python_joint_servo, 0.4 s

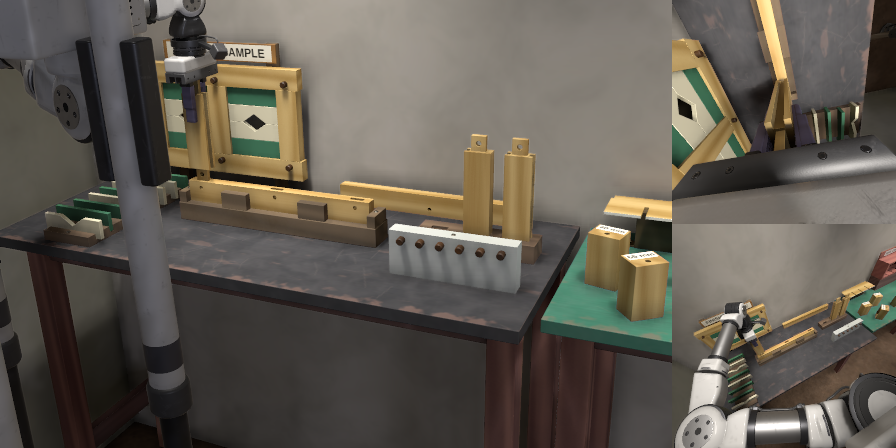R joints -74 100 87 103 80 90 61, 704 187 221, 0 0 -100, -100 0 0, 22. Torso joints 671. Base. Camera -643 -821 630, 82 43 -37, 45 -89 -4
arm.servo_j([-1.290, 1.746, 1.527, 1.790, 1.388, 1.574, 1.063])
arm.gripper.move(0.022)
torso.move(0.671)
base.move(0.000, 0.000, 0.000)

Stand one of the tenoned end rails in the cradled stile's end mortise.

arm.servo_j([-1.289, 1.739, 1.536, 1.792, 1.396, 1.567, 1.062])
arm.gripper.move(0.000)
